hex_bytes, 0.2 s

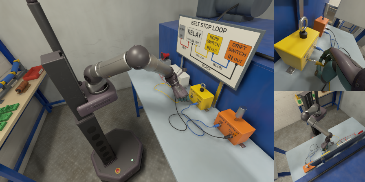R 269 623 632, 33 94 10, 28 0 -96, 2, tips 19 34 106, 19 57 108, 7 45 62, -10 43 55, -22 42 51. Base. Camera 652, -7 62 78, 99 11 0

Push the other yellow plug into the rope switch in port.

80E805806800800800FFF800800800800800800800800800800800800800800800800800800
